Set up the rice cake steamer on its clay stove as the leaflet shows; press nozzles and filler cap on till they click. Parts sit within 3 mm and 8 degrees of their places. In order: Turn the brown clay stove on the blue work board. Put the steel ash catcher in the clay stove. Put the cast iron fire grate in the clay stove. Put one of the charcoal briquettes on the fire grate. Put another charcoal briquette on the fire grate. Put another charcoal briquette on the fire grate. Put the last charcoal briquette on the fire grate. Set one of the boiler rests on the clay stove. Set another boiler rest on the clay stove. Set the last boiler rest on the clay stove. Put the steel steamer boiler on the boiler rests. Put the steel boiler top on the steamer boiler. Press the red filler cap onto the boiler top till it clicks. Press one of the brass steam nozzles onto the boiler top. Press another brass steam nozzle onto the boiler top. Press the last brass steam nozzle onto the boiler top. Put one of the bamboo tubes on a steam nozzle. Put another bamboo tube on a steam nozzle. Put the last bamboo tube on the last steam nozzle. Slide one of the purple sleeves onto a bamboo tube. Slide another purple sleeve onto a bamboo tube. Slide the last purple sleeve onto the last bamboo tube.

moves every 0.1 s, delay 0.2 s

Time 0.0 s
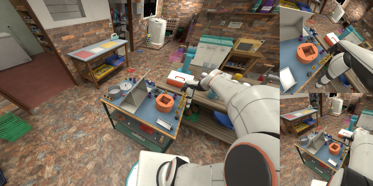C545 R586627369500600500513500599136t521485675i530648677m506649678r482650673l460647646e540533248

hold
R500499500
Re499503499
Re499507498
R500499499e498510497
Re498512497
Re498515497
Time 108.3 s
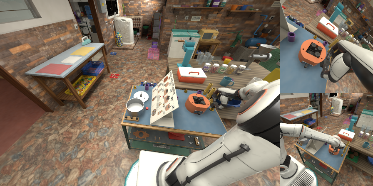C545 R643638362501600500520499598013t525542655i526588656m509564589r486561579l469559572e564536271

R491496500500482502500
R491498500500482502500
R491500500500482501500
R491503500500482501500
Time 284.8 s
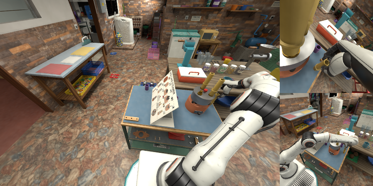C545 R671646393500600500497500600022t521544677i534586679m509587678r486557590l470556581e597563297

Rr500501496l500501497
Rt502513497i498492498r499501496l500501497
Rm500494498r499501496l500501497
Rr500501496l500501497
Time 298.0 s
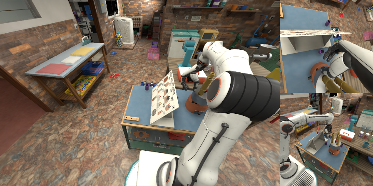C545 R599617386530591470449542575041t521536677i534598678m509598678r486557594l470555584e559540289

R481457515502504502500i500507500
R471466522503506503500
R463482529504508504500m500501500
R459494532505509505500
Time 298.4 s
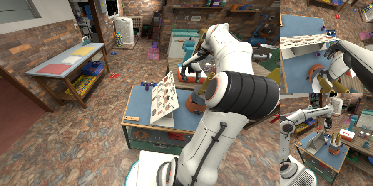C545 R589598394525593472454537581065t521523676i534610678m509610678r486557594l470555584e558541292

R458504532505509505500
R458510531506509504500
R459515530507509504500
R459518530507509504500
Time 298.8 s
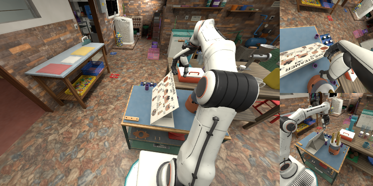C545 R573600407516595475462530588066t521523676i534610678m509610678r486557594l470555584e555543297

R461520530507508504500
R460521530508508504500
R460523529508508503500
R461524529508508503500
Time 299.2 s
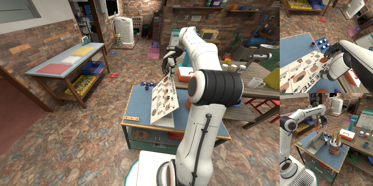C545 R553610422508598482474519595066t521523676i534610678m509610678r486557594l470555584e550545300

R463526528508508503500
R463528527508508503500
R464531526507507502500
R466534524507507502500
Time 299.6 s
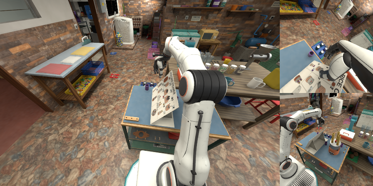C545 R539620434503599489484511598066t521523676i534610678m509610678r486557594l470555584e545548305

R469539522507507502500
R473542519506506502500
R479546514505504501500
R485547509504503501500
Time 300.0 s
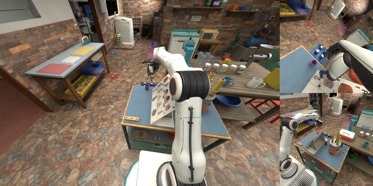C545 R526636444500600496493504600066t521523676i534610678m509610678r486557594l470555584e540553312

R492540504
R497528501
R500515499
hold
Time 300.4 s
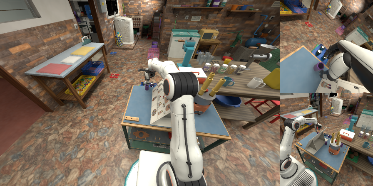C545 R521653447499600499496501600066t521523676i534610678m509610678r486557594l470555584e538557317

hold
R501498499501500500500
R501499499
hold
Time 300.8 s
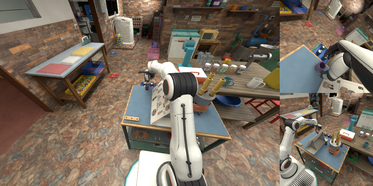C545 R521654447499600500496500600066t521523676i534610678m509610678r486557594l470555584e538557317

hold
hold
hold
R502498499
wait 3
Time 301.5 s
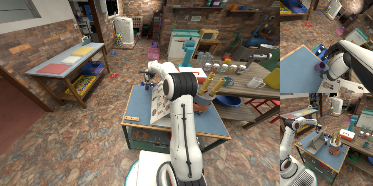C545 R522654447499600500496500600066t521523676i534610678m509610678r486557594l470555584e538557316

R501510499t500505500i500495500m500495500
R501521499
R502526499t500505500i500495500m500495500
R501521499500501500500t500504500i500496500m500495500
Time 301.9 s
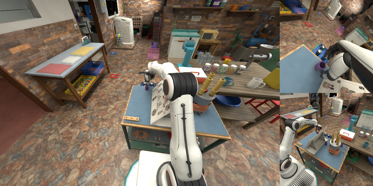C545 R522659447499600500496500600059t521526677i534606678m509606678r486557594l470555584e538558318

R501512498t500504500i500496500m500495500
Rt500504500i500496500m500495500
R501499499t500504500i500496500m500495500
Rt500504500i500496500m500495500
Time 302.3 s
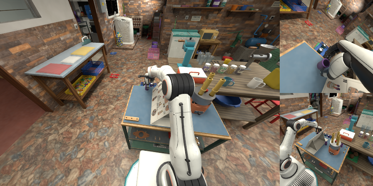C545 R522665447499600500497500600048t521531677i534601678m509600678r486557594l470555584e538560319

Rt500504500i500496500m500495500
Rt500504500i500496500m500495500
Rt500504500i500496500m500495500
Rt500499500i500496500m500500499
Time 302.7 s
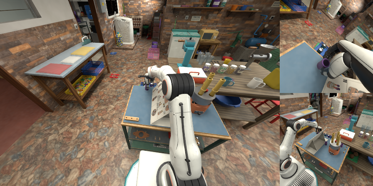C545 R522665447499600500497500600039t522535677i534595678m509594678r486557594l470555584e538560319

Rt500501499i499500500m500498499
Rt500508499i499499500m500496499r500500499l500500499
Rt501514498i499497499m500494499r500500496l500500496
Ri500496499r500500496l501501496
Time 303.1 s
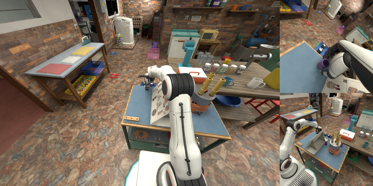C545 R522665447499600500497500600037t522535677i533594678m509593678r486557594l470555584e538560319

Ri500494499m500493498r500500496l501501496
Rr500500496l501501496
R500497499r500500496
R501488499t500512497r500501496l500501497
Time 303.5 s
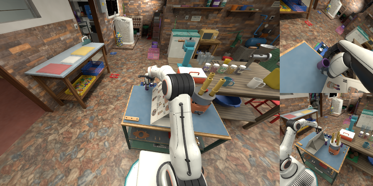C545 R522665447499600500497500600035t522537677i534593678m509593678r486557588l470557579e538560319

R501475500r500501496l500501497
R501460500m499492497r500501496l500501497
R501451499t501513497i499494498r500501496l500501497
R504447497t501514497
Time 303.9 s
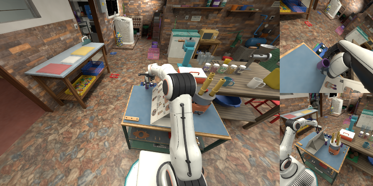C545 R522656447499600500497500600035t521537677i534593678m509593678r486558583l470558575e538557317

R509447496t501516496i499494498m500491497r499502498l500501498
R515448493l500501499
R521451490i499493498r499502499
R527453488
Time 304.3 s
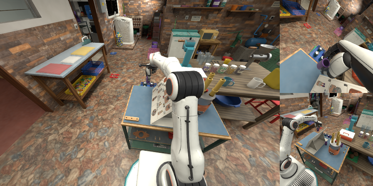C545 R525633446499600500497500600035t521537677i534593678m509593678r486560580l469559572e540552311

R532457486
R535461484
R537464483
R540466482499500499500
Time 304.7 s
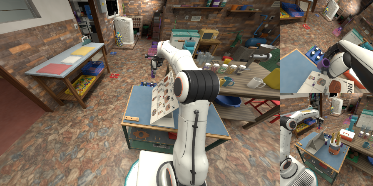C545 R538615440499600501497499600035t521537677i534593678m509593678r485561580l469560572e544546303

R541469481
R543471480
R544473480
R545475480
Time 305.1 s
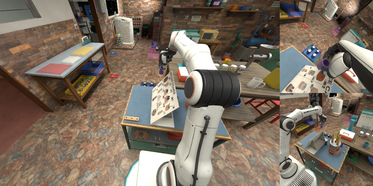C545 R555601432500600501497499600035t521537677i534593678m509593678r485561580l469560572e549542296

R547476479
R546478479
R545479479
R546480479
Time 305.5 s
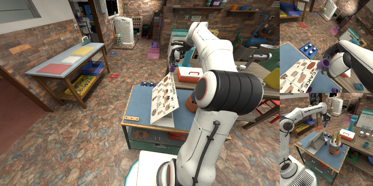C545 R575591424500600501496499600035t521537677i534593678m509593678r485561580l469560572e554541292

R547480479
R547479479
R546480479
R546481479
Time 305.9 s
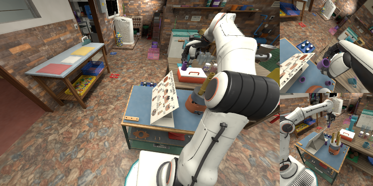C545 R597581414500600501496499600035t521537677i534593678m509593678r485561580l469560572e559541290

R546481479
R546483478499500500500
R547486478
R546494479
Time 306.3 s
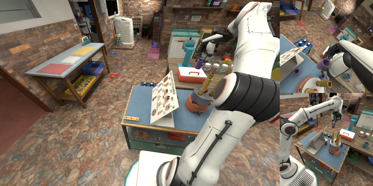C545 R615574406500600501496499600035t521537677i534593678m509593678r485561580l469560572e567543291

R543502480
R530512485
R515517492
R504511497
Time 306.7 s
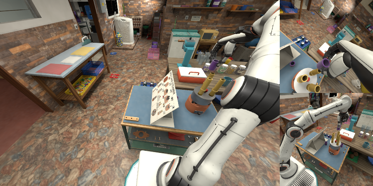C545 R632574398499600500496500600035t521537677i534593678m509593678r485561580l469560572e575547292

hold
hold
hold
R499500499
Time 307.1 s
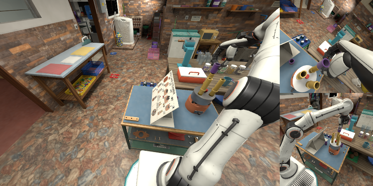C545 R634577398500600500496500600035t521537677i534593678m509593678r485561580l469560572e575546291

hold
R499500498
R498502497500500499500
R498504496500500498500
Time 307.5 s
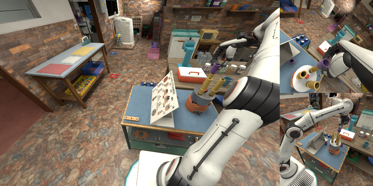C545 R634578398500600500496500600035t521537677i534593678m509593678r485561580l469560572e575546291

R498504496
R499503497500500499500
R500504498
R500504499
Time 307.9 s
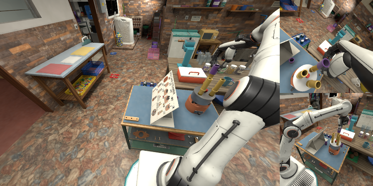C545 R633580397502600500496500600035t521537677i534593678m509593678r485561580l469560572e573544289

R500504499
R499502499
hold
hold
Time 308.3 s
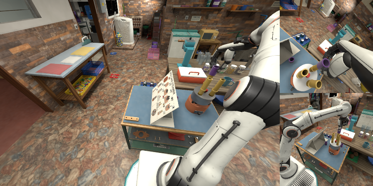C545 R633582397502600499496501600035t521537677i534593678m509593678r485561580l469560572e573544289

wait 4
R498498498
hold
R499499499
hold
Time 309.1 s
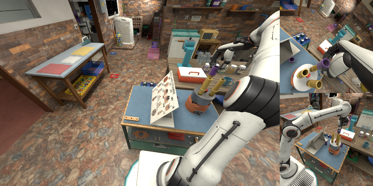C545 R633582397502600500496500600035t521537677i534593678m509593678r485561580l469560572e573544289

hold
R499504498
R499512498
R499518499
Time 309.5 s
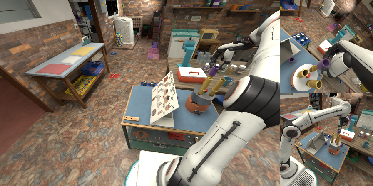C545 R633583397502600500496501600035t521537677i534593678m509593678r485561580l469560572e572544288

R499520499
R499520499
R499519498
R499519498
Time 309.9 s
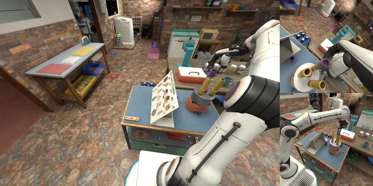C545 R633592397502600499496501600035t521537677i534593678m509593678r485561580l469560572e571543287

R499519499
R500519499
R500516499
R500510498
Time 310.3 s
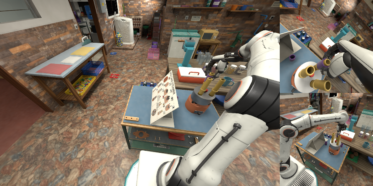C545 R633600397502600499496501600035t521537677i534593678m509593678r485561580l469560572e571542286

hold
hold
hold
R499500499t501510498i499496499m499494498
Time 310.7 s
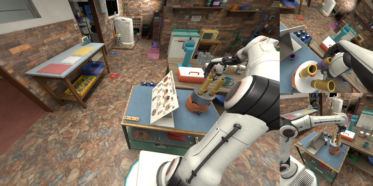C545 R633603397502600500496500600035t521537677i534593678m509593678r485561580l469560572e570542286

Rt500502500i500499500m500499500
Rt500499500i500501500m500501500
Rt500499500i500502500m500502500
Rt500499500i500502500m500502500
R499498499t500498500i500503500m500503500
R499490499t500495500i500505500m500507500r500499502l500499502
R500481499t500496500r501496505l501496504
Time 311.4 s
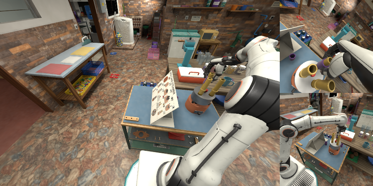C545 R633603397502600499496501600042t521533677i534597678m509596678r485561580l469560572e570542286

R500471499t500499500i500503500r500497509l500498506
R500466499r500499506l501497505
R500466500r500500504l501499507
R499474499r500500503l501499506
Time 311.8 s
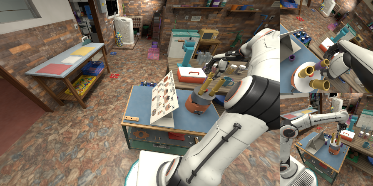C545 R633592397502600500496500600049t521531677i534601678m509602678r486557588l469556578e571543287

R499485499r500500503l501501504
Rr500500503l501500502
Rr500500503
hold
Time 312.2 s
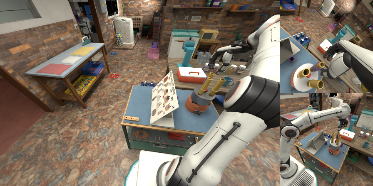C545 R633585397502600500496501600049t521531677i534601678m509602678r486557592l470555584e572543288

R500498499
R500493499e500495500
R499486499e500486499
R499478499e500480499
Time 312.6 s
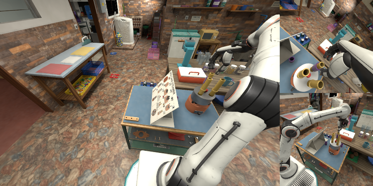C545 R633585397502600499496501600049t521531677i534601678m509602678r486557593l470555585e572544288

R499475499e500479500
R499474498e501479500
R499477498e500479500
R500483499e499479499
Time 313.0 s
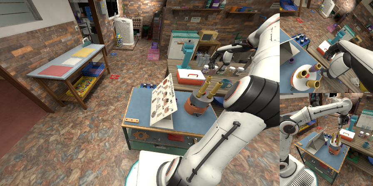C545 R633584397502600499496501600049t521531677i534601678m509602678r486557593l470555585e572544288

Re500487499
hold
hold
hold
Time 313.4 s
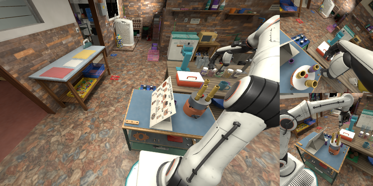C545 R633586397502600499496501600049t521531677i534601678m509602678r486557593l470555585e572543288

hold
hold
B500496500
B500490500
B500482500
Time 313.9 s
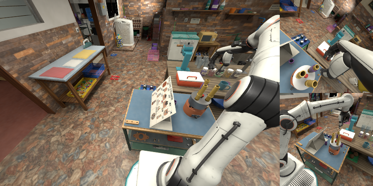C545 R633585397502600500496501600049t521531677i534601678m509602678r486557593l470555585e573544288

B500475499
B500467499
B500461500
B500455500
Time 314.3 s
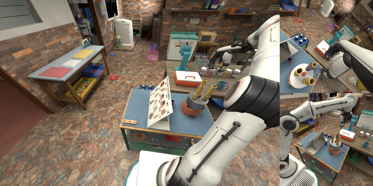C545 R633585397502600499496501600049t521531677i534601678m509602678r486557593l470555585e575543288

B501450499
B501444499
B500440499
B500436499
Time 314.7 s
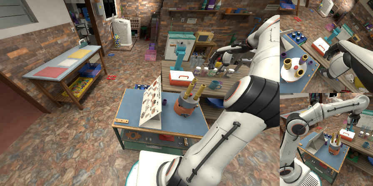C545 R633585397502600500496501600049t521531677i534601678m509602678r486557593l470555585e576543288

B500434499
B500430499
B500429499
B501429499
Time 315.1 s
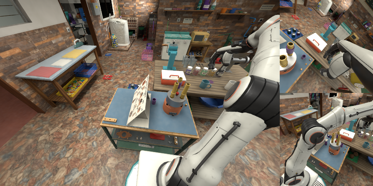C545 R633585397502600500496501600049t521531677i534601678m509602678r486557593l470555585e576543287

B501429498
R498498499 B500429498
B500430499
B500433499
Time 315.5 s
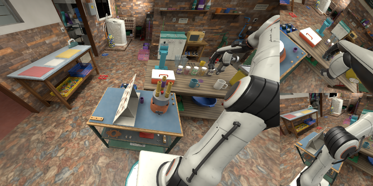C545 R633585397502600499496501600049t521531677i534601678m509602678r486557593l470555585e576543287

B500437499
B501440499
B501444499
B500449499
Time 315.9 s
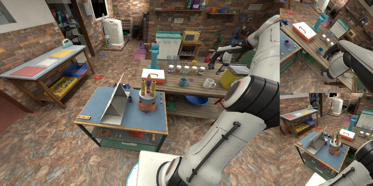C545 R633585397502600500496501600049t521531677i534601678m509602678r486557593l470555585e575544288

B500456499
B500461500
B500468500
B500475499
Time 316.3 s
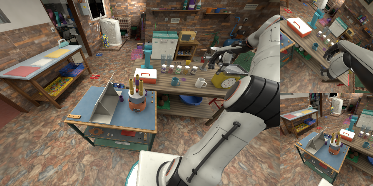C545 R633585397502600500496500600049t521531677i534601678m509602678r486557593l470555585e574543288

B500482499
B500490500
hold
hold
